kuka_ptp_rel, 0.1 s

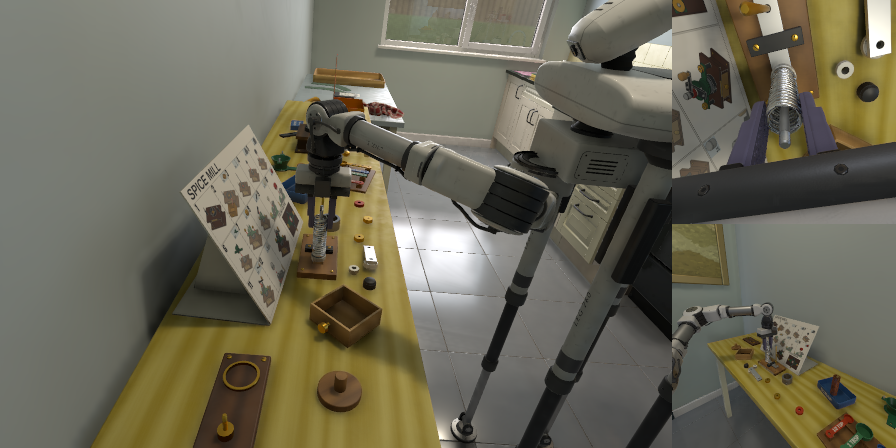R joints -65 110 80 102 69 96 -132, 709 85 978, -1 1 -100, -100 -4 1, 29. Torso joints 548. Camera 664 874 1402, 1 -88 -48, -99 -6 8

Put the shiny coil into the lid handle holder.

PTP_REL {A1 0.04, A2 -0.05, A3 0.08, A4 -0.09, A5 0.06, A6 -0.02, A7 0.08}
GRIP(0.0)
